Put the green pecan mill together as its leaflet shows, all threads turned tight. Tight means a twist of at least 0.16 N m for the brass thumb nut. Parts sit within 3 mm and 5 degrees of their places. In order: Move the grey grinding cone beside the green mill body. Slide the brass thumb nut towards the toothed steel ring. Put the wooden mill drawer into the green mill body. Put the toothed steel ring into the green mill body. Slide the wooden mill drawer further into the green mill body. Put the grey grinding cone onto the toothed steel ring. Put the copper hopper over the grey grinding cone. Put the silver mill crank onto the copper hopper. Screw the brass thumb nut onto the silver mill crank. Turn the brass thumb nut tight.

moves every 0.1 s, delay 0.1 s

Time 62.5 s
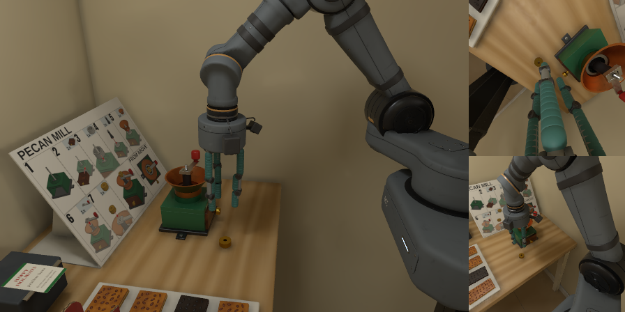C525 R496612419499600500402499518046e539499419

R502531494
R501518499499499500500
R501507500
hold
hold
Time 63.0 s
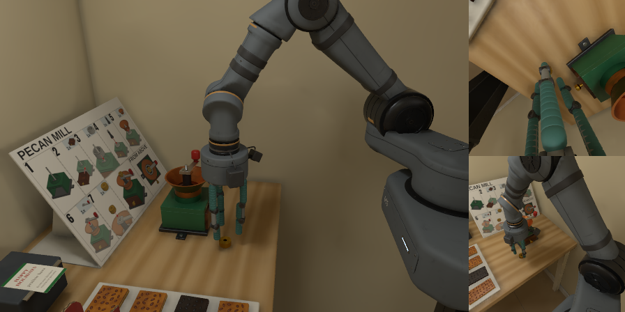C525 R497624417500600500401500515046e534504418

R501509500
R501519501
R501522501
R500518500
R500510500
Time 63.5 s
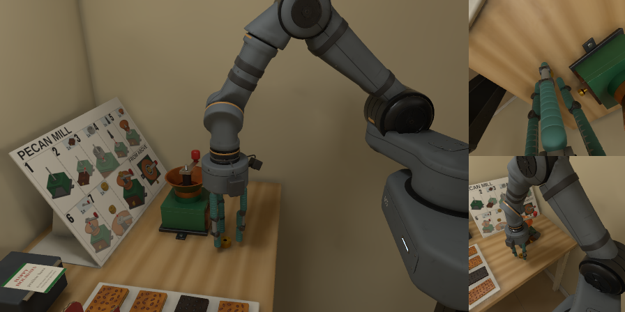C525 R498631417501600500401501515046e530509418

R500503500
hold
R500500500500500500460
R500500500500500500460
R500500500500500500460
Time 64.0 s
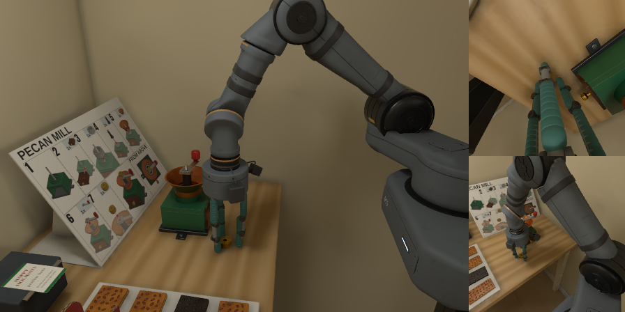C525 R498633417500600500401500515043e530509418

R500500500500500500460
hold
hold
hold
hold
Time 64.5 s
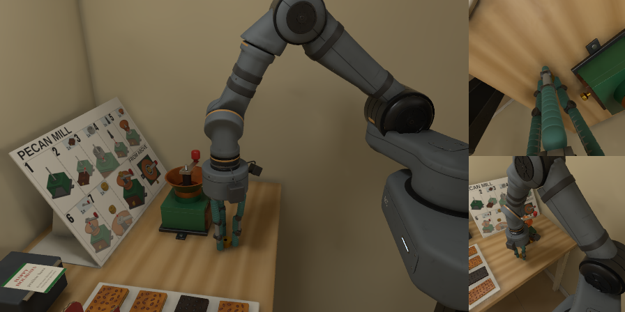C525 R498633417500600500401500515028e530509418

hold
hold
hold
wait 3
R500487500
R499473501
